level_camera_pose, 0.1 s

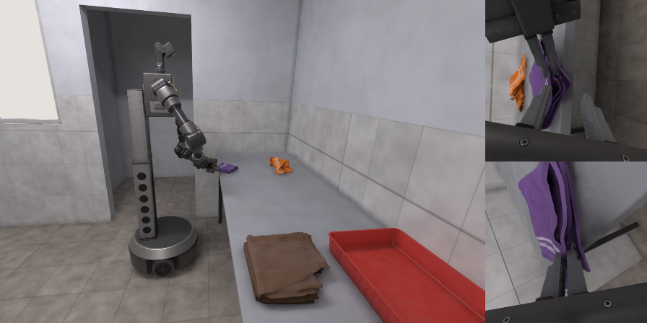R -170 608 1719, 41 47 78, -22 88 -41, 5. L -247 608 1751, 88 42 -22, -40 91 10, 41. Base. Camera 638, 1 30 95, 100 -4 0
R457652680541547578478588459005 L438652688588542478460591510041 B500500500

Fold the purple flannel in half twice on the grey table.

R458652680541547578478588459000 L438652687590541485460591507045
